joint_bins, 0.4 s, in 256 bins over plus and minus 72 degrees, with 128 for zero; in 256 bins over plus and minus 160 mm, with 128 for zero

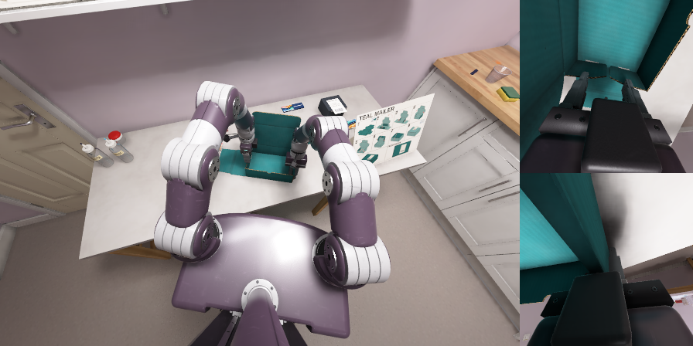R joints -12 64 23 62 6 52 8, 440 -90 27, -37 1 -93, -2 -100 0, 13. L joints -7 47 25 80 0 27 -82, 495 138 86, 1 0 -100, -100 -2 -1, 63. Torso joints 806. Base. Camera 4 10 843, 46 7 -88, 14 -99 0

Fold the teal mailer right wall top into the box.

128 131 127 126 127 128 129 29 128 128 128 128 128 128 128 174 128 128 128 128
